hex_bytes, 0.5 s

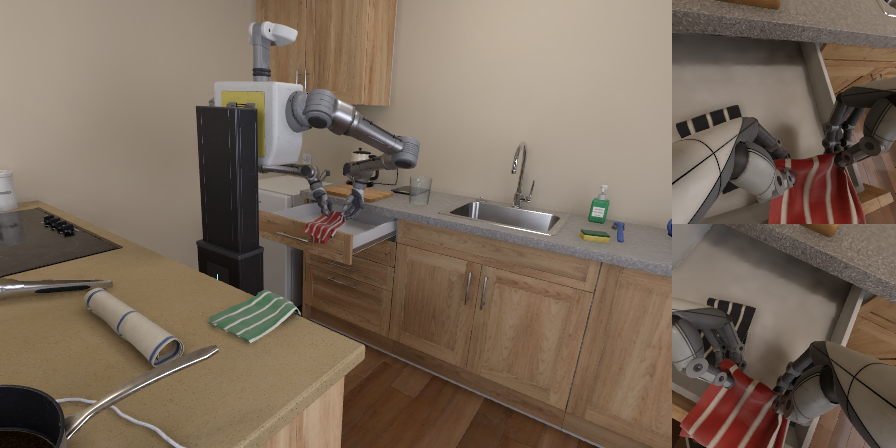R 56 491 1823, -58 70 -42, 44 70 57, 0, tips 17 42 134, 25 58 135, 6 58 135, -11 53 132. L -20 504 1866, 14 57 -81, -44 -70 -57, 0, tips 18 -44 133, 25 -59 135, 7 -59 135, -11 -54 132. Base. Camera 1400, 1 28 96, 100 -4 0

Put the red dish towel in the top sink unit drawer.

7FA986821800800800FFF8008008008008008008008008008008008007ED67A8108097F8804FFF80080080D800800800800800800800800800800800800
